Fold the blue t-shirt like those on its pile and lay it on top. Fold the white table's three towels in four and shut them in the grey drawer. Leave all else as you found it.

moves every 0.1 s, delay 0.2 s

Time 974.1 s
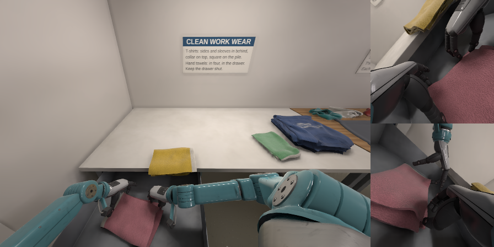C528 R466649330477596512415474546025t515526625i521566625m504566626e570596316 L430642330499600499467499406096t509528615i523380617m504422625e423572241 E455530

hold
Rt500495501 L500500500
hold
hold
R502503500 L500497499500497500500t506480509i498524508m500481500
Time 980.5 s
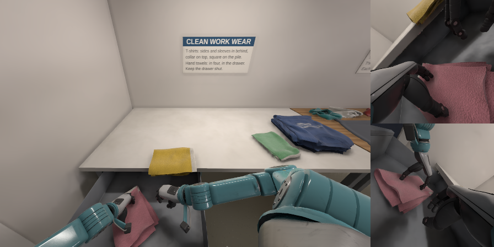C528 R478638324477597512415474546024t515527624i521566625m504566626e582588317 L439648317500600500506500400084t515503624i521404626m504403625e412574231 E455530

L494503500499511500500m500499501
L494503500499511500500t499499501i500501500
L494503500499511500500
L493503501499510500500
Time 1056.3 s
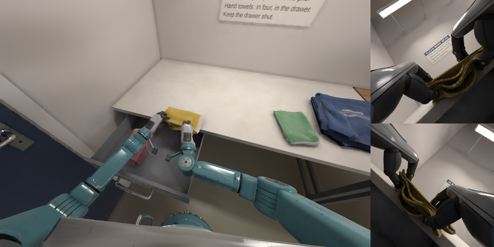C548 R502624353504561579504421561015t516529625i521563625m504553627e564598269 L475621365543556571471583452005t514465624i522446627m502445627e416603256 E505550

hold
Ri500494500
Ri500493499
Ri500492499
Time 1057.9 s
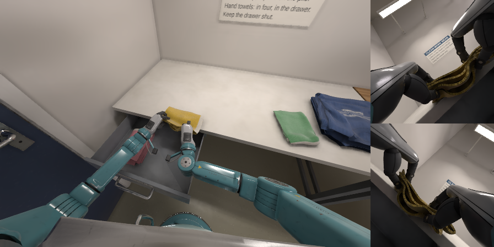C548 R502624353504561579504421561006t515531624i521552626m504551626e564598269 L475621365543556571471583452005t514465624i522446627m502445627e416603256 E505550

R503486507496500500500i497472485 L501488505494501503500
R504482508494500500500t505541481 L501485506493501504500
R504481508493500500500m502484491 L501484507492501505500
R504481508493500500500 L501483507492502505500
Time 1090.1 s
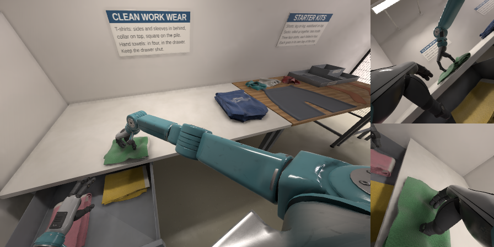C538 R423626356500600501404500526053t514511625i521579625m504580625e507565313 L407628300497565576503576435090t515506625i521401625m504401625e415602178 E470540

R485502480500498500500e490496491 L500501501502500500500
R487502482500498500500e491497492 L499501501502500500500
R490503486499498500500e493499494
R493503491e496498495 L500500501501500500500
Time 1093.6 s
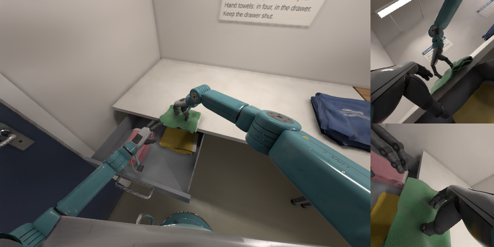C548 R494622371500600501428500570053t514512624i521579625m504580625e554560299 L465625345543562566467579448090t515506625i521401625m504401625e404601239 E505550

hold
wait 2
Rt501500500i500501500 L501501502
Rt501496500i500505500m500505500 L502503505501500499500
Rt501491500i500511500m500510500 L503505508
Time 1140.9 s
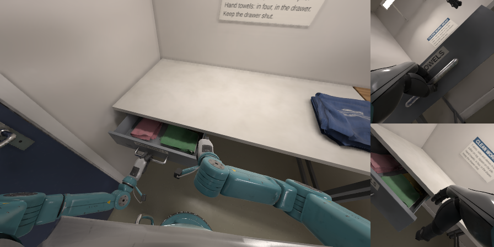C548 R518617310502598517516483597084t515497624i521596625m504597626e582596267 L452659326523565573481576438000t515449622i521442624m504444622e395591257 E505550

L508496526
L508496526
L507496526
L507496526
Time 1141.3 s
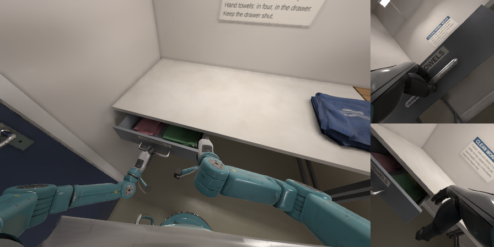C548 R518617310502598517516483597084t515497624i521596625m504597626e582596266 L455659335523565573480576438000t515449622i521442624m504444622e399592262 E505550

L508496526
L508496526
L508496526
L508496526
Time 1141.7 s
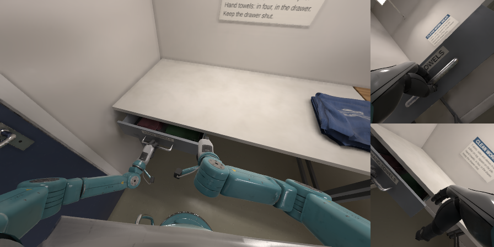C548 R518617310502598517516483597084t515497624i521596625m504597626e582596267 L458659345523565573481576438000t515449622i521443624m504444622e404593267 E505550

L508496525
L507496521
L505496516
L503496510
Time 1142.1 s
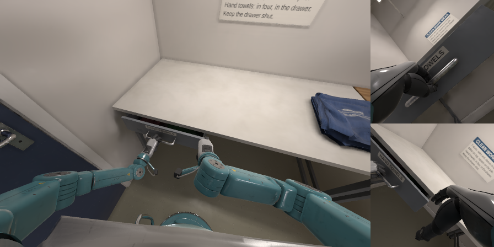C548 R518617310502598517516483597084t515497624i521596625m504597626e582596267 L461659354523565573481576438000t515448622i521442624m504444622e410594272 E505550

hold
hold
hold
L501496504
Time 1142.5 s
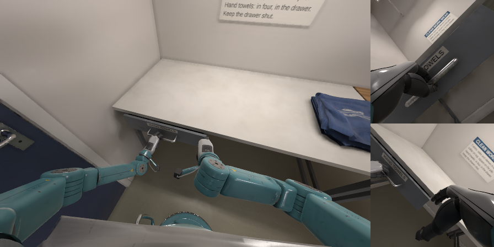C548 R518617310502598517516483597084t515497624i521596625m504597626e582596266 L462659358523565573481576438000t515448622i521443624m504444622e413594274 E505550

L502496506
L503496508
L503496510
L503496511
L503496511
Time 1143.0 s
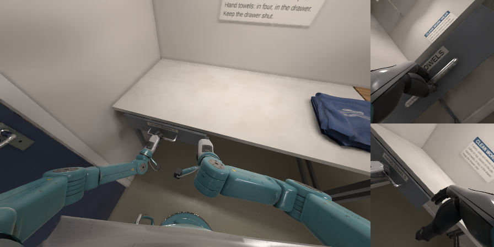C548 R518617310502598517516483597084t515497624i521596625m504597626e582596266 L463659359523565573481576438000t515448622i521443624m504444622e414594274 E505550

L503496510
L503497510
L503497509
L502497507
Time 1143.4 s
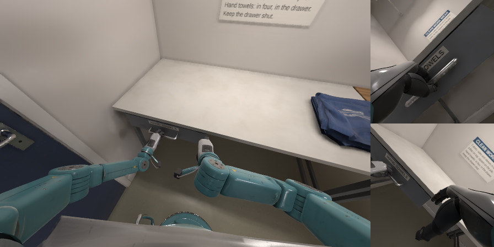C548 R518617310502598517516483597084t515497624i521596625m504597626e582596266 L464659362523565573481576438000t515448621i521443624m504444622e416594276 E505550

L501497505
hold
hold
hold
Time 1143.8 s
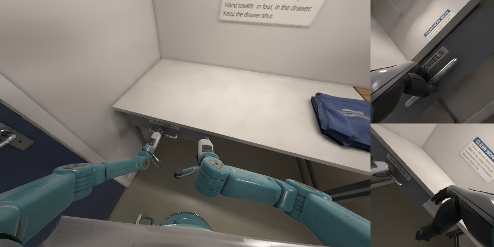C548 R518617310502598517516483597084t515497624i521596625m504597626e582596267 L464659365523565573481576438000t515448621i521442624m504444622e419594277 E505550

L501497503
L502497505
L502496506
L502496506
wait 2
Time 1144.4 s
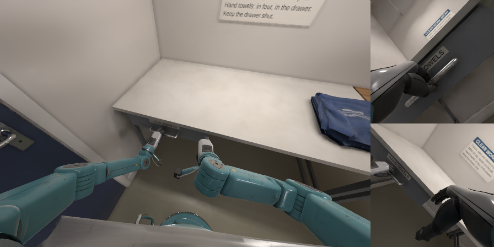C548 R518617310502598517516483597084t515497624i521596625m504597626e582596266 L465659365523565573481576438000t515448621i521443624m504444622e419594278 E505550

L501497505
L502496506
L502496507t505473484
L502496507
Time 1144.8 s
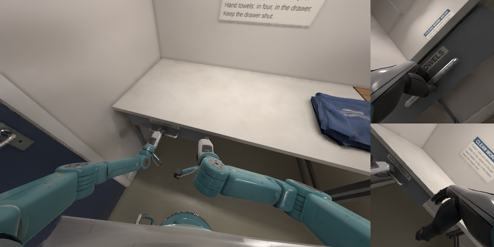C548 R518617310502598517516483597084t515497624i521596625m504597626e582596267 L465659366523565573481576438000t515448621i521443624m504444622e420594278 E505550

L502496507
Lt505475486i499515493m500503499
Lt503483491i499510496m500501500
Lt502490495i500505498m500498501
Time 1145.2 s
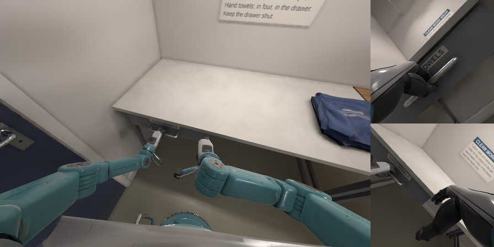C548 R518617310502598517516483597084t515497624i521596625m504597626e582596267 L465660367523565573481576438000t514448621i521443624m504444622e421595279 E505550

Lt501498498i500499500m500495501
L502495505t500505501i500494502m499493503
L502496505m500495502
L502497505t501496498i499500500m500499500
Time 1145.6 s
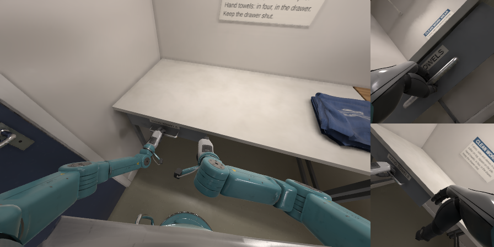C548 R518617310502598517516483597084t515497624i521596625m504597626e582596267 L465659367523564573481576439000t515450622i522442624m504442623e422594279 E505550

L502499505t503479491i499512496m500506498
L502499505t505467482i499521491m500509496
Lt504468483i499518492
hold
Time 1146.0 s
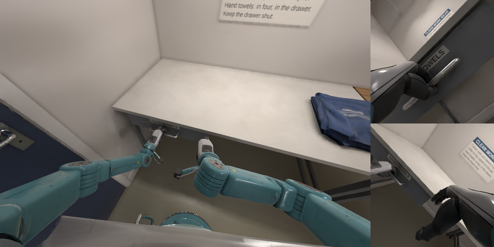C548 R518617310502598517516483597084t515497624i521596625m504597626e582596267 L466659368523564573481577439001t515455623i521439625m504440624e422594279 E505550

Lm501504498
Lt506473485
L501494505
L502494506
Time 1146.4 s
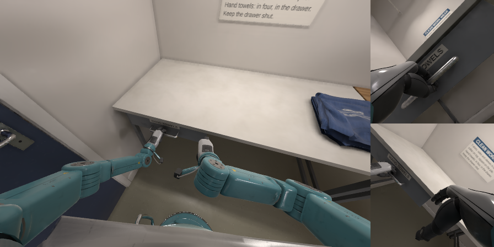C548 R518617310502598517516483597084t515497624i521596625m504597626e582596266 L466660368523565573481576438000t514448621i523445623m504444622e423595279 E505550

L502493508t505472484i497515493
L503493509t504479488i498510495m500502499
L503493509t503486493i499505498m500499501
Lt504483491i499508497m500501500
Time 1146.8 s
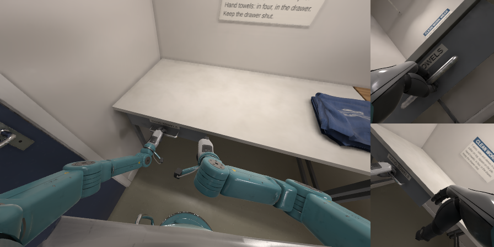C548 R518617310502598517516483597084t515497624i521596625m504597626e582596266 L466660369523565573480576438000t514449622i522444623m504444622e424595280 E505550

Lt505472483i498515493m500504498
L500500500500500500500t505471483
Li498516493
hold
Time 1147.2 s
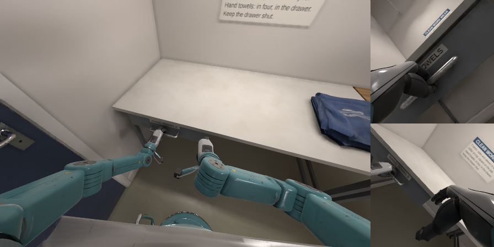C548 R518617310502598517516483597084t515497624i521596625m504597626e582596267 L466660369523564573481577439000t514449621i522444623m504445622e425595280 E505550

Lt506474485
hold
Li500517492
L501497503t507473485
L501496504
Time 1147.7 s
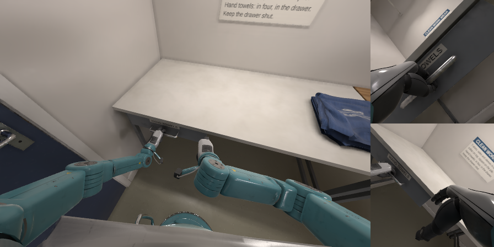C548 R518617310502598517516483597084t515497624i521596625m504597626e582596266 L466661369523564573480577439000t513447621i520443624m503443623e425595280 E505550

L502494506i496511494m501506497
L503492508i496508496
L504490510
L504489512i499510495
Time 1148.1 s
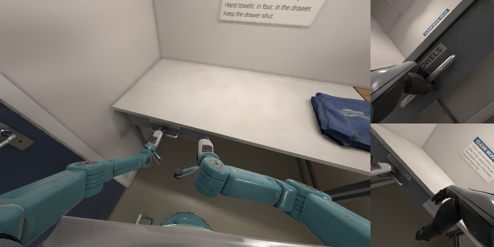C548 R518617310502598517516483597084t515497624i521596625m504597626e582596266 L466661369523564573480576439000t513444620i522450621m504443623e426595280 E505550

L504488514
L504487515
L504487515499499499500
Lt507474485m501505498
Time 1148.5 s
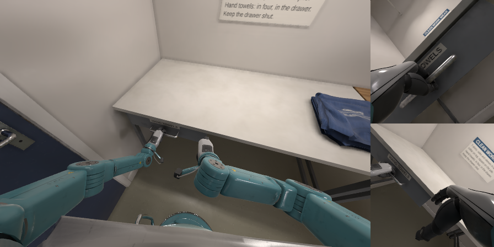C548 R518617310502598517516483597084t515497624i521596625m504597626e582596267 L466661369523564573480577439000t513445621i521451621m503444622e427595280 E505550

L504488514
L504488514499500500500
hold
Lt507475486i499508496m501504498
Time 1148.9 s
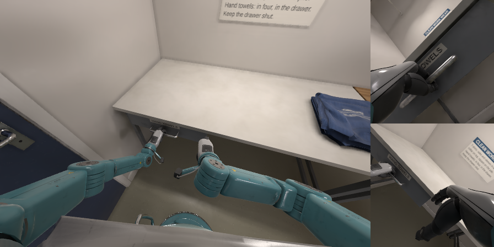C548 R518617310502598517516483597084t515497624i521596625m504597626e582596267 L466661369523564574481577439000t513446621i521451621m503445623e427595280 E505550

Lt505489494i500500499m501499500
L504489513t503514502i500487503m500490502
Lt502531503i501479504m500488502
L503491510t503532504i501479505m500485503
L502494508t503536504m500481504
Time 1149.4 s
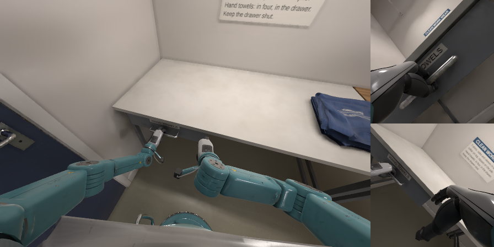C548 R518617310502598517516483597084t515497624i521596625m504597626e582596267 L466660370523564574481577439000t513448620i521450621m504447621e427595280 E505550

L502497507t501518501i500485503m500476506
L502497507t500504500i499483503m501473507
L502497507t499497501i499482503m501469507
L502497507i499482502m501467506
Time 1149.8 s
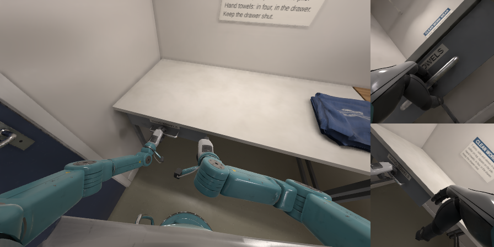C548 R518617310502598517516483597084t515497624i521596625m504597626e582596267 L466660370522565573481576438025t516482624i521439623m504445620e425595280 E505550

L503496507t500498500i499482502m501466505
L503496508i500483502m501467505
L503495509i500485502m500468504
L503495509m500470503
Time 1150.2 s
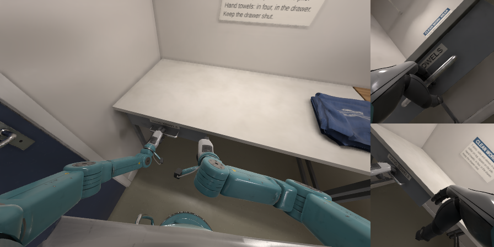C548 R518617310502598517516483597084t515497624i521596625m504597626e582596267 L466661368522565573481576438031t515478625i520430624m505434623e424595280 E505550

L503495509i501487501m499471502
Li501488501
L504494510
L504494510i501490501m499475502
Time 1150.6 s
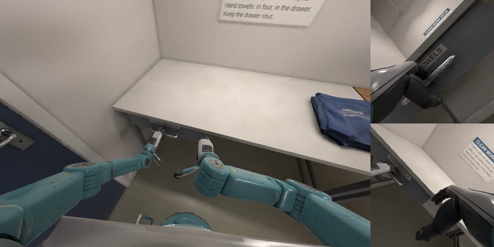C548 R518617310502598517516483597084t515497624i521596625m504597626e582596267 L465662367522565573481576438036t515478624i520427625m505427625e424595279 E505550

Li501491501m499476502
Li501492501m499477502
Lm498478501
Li501493500m498479501
L503494509i501494500m498480501
L501493506m498481502
L499493500i501495501m499481502
L498494495i501497501m499483502
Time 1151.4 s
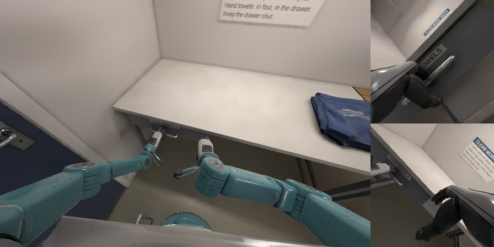C548 R518617310502598517516483597084t515497624i521596625m504597626e582596267 L465661367522564573481576438038t515478624i521425626m504426626e424595279 E505550

L497494491i500501500m500487501
L496493488i499507499m500493501
L495492486i499507499m500501500
L495490486m501514498
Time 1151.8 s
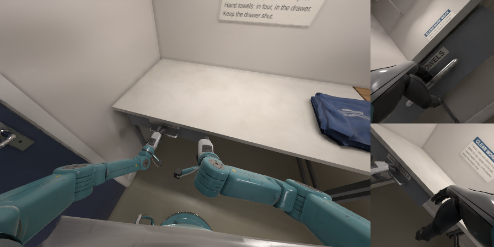C548 R518617310502598517516483597084t515497624i521596625m504597626e582596267 L464659364522564573481577439046t515478624i522421626m503413628e418594277 E505550

L496488487m501517498
L496487487i500502500m501514498
L497487490i500501500
L498489493
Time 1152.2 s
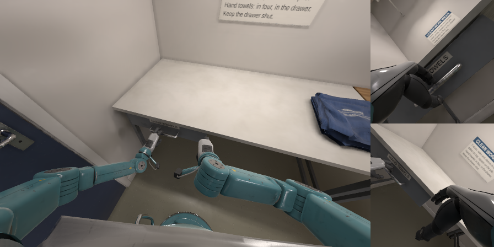C548 R518617310502598517516483597084t515497624i521596625m504597626e582596267 L462654359522565573481576438039t515478624i521428626m504422626e409593273 E505550

L499493496
L499497498
hold
hold
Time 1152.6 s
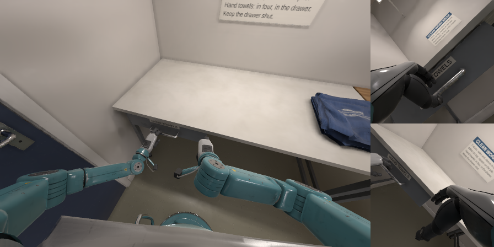C548 R518617310502598517516483597084t515497624i521596625m504597626e582596267 L461650355522565573481576438035t515478624i521429626m504428626e403591271 E505550

L499498497t500504500i500496500m500496500
L498495493499500500500t500509500i500490500m500491500
L496493489498500500500t500514500i500485500m500486500
L495491486498500501500t500517500i500483500m500483500
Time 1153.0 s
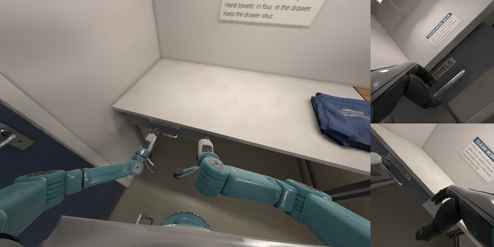C548 R518617310502598517516483597084t515497624i521596625m504597626e582596266 L461649354522565573481576438038t515480624i521427626m504426626e403590270 E505550

L495490485498500501500t500519500i500482500m500482500
L495490485497500501500t500519500i500484500m500482500
L495490485497500501500t500514499m500486499
L495491484i500493499m500492499e486489495
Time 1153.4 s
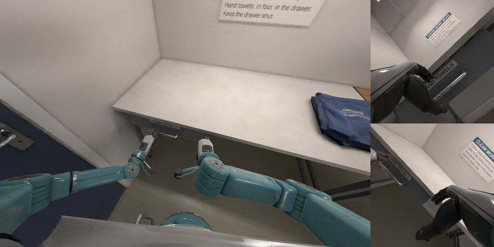C548 R518617310502598517516483597084t515497624i521596625m504597626e582596267 L459645348522568570480574435079t515500625i521406626m504406626e397588267 E505550

L495490484498500500500
L495490485497500501500
L495491485497500501500
L495490485498500501500
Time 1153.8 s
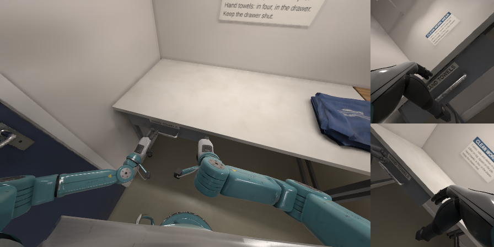C548 R518617310502598517516483597084t515497624i521596625m504597626e582596267 L457641341521571568479571433096t515510624i521396625m504396625e391584264 E505550

L495490485498500501500
L495490485497500500500
L496492488498500500500
L497494491
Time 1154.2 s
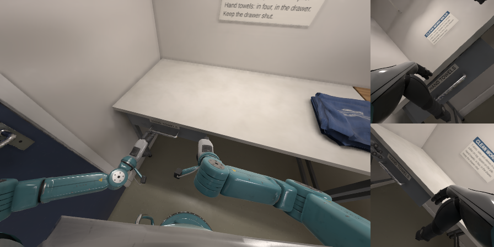C548 R518617310502598517516483597084t515497624i521596625m504597626e582596267 L455637335520573565478568430096t515510624i521396625m504396625e386579261 E505550

L499497495499501500500
hold
L500500500500500500500
hold
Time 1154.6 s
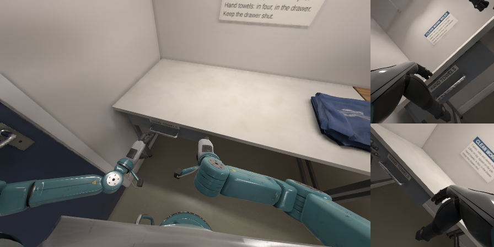C548 R518617310502598517516483597084t515497624i521596625m504597626e582596267 L454635331520574564478567429096t515510624i521396625m504396625e383577259 E505550

hold
E492498
E468494
E435488
E404483
E383479
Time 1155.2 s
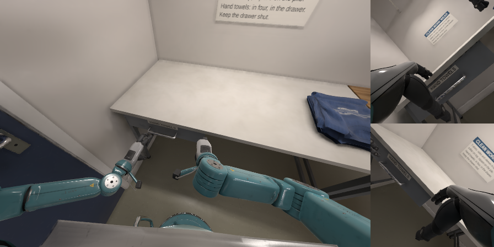C548 R517617311502598517514483598084t515497624i521596625m504597626e582597268 L452635330519574564480567428096t515510624i521396625m504396625e382577257 E504550

E379478
E391481
E420486
hold
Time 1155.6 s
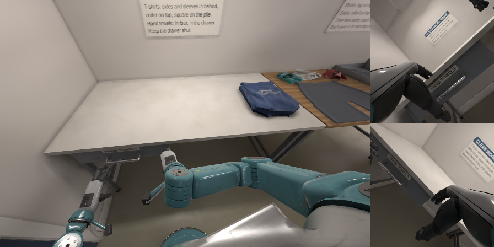C543 R479619307494598516467483593084t515497624i521596625m504597626e556598300 L412637294487575565515567427096t515510624i521396625m504396625e385578197 E476545

hold
hold
hold
hold
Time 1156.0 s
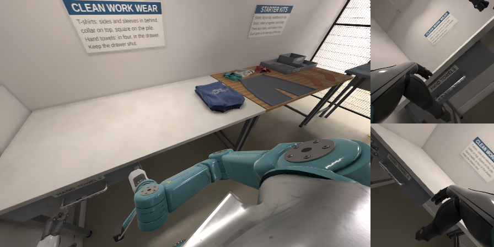C540 R460620298490598514443483580084t515497624i521596625m504597626e536599311 L399638268470574560534567434096t515510624i521396625m504396625e398579167 E461542

hold
hold
hold
hold
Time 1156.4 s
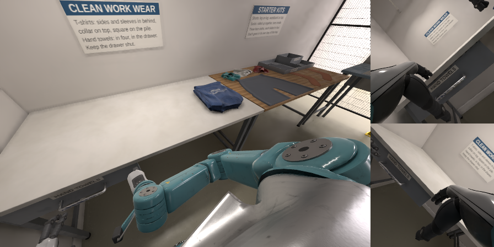C540 R459620297489598514442483580084t515497624i521596625m504597626e535599311 L399638267469574559535567434096t515510624i521396625m504396625e399579165 E460542

hold
hold
hold
hold
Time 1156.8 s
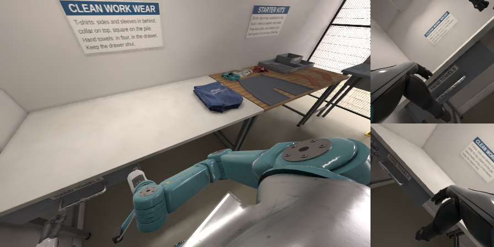C540 R459620297489598514442483580084t515497624i521596625m504597626e535599312 L399638267469574559535567434096t515510624i521396625m504396625e399579165 E460542

done
